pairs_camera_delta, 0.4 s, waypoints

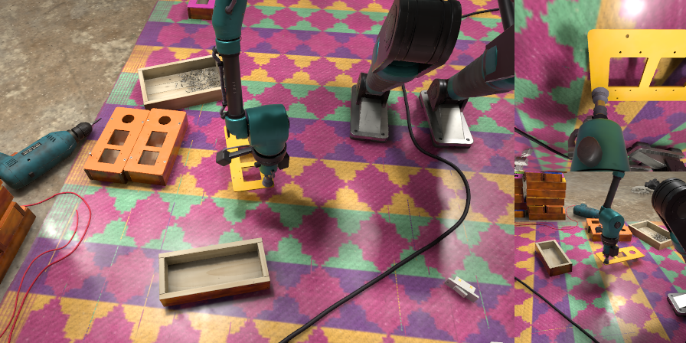R 23 26 840, 0 61 79, -39 -73 57, 0. Camera 723, -1 -60 -80

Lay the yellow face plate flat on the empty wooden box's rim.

position x=-9 y=+9 z=-64 rotation rx=+0.1 ry=-17.2 rz=-22.4
